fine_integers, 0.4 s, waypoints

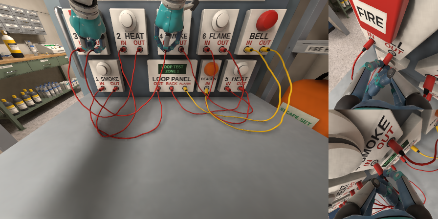R 612 -6 228, 61 12 -79, -80 12 -59, 0, tips 0 24 80, 8 0 124, 0 -5 96, -9 0 123. L 612 251 225, 60 40 -70, 80 -30 52, 0, tips 0 -24 80, 8 0 124, 0 5 96, -8 0 124. Base. Head 0 32. Camera 165 0 247, 85 0 -53, 0 -100 0
61153,-584,22820,-17214,18609,-4561,0,0,2365,7965,837,0,12390,0,-532,9609,-880,0,12331,61202,25126,22510,21621,18100,11839,0,0,-2377,7953,807,0,12431,0,540,9587,-790,0,12397,0,0,0,-3,5564

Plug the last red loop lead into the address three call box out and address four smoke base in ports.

61738,-565,22574,-17205,18619,-4568,0,0,2332,8485,172,0,12045,0,-1161,8571,-260,0,12023,61875,25122,22575,21598,18074,11863,0,0,-2333,8486,-275,0,11845,0,1161,8579,342,0,11794,3,1,1,-3,5554
